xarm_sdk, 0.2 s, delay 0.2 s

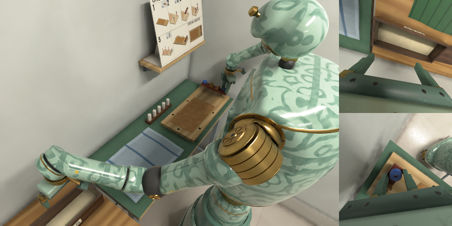R 270 -619 91, 0 -1 -100, -68 73 0, 40. L 530 418 180, 26 -1 -97, 0 100 -1, 110. Base. Camera 67 578 882, 33 -67 -67, -87 -49 6
right.set_servo_cartesian([269.6, -619.4, 90.5, -179.8, -0.4, -137.3])
right.set_gripper_position(312)
left.set_servo_cartesian([529.9, 418.3, 179.6, -179.6, 14.9, -180.0])
left.set_gripper_position(850)
base.move(0.0, 0.0, 0.0)

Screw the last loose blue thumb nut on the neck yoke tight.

right.set_servo_cartesian([269.2, -619.3, 89.7, -179.4, -0.4, -184.8])
right.set_gripper_position(3)
left.set_servo_cartesian([529.9, 418.5, 179.5, -179.6, 14.8, -180.0])
